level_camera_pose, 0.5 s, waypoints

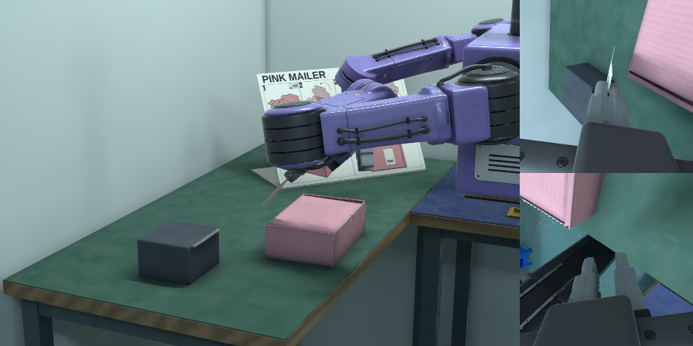R 228 510 1834, 7 85 -52, -9 52 85, 20. L 61 460 1590, -65 71 28, 65 71 -27, 0. Base. Camera 632, 0 28 96, 100 1 0
R557627708507585448491552585020 L515615647435571528565571473000 B500500500

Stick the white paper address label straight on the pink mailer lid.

L531621665435571527565571473000
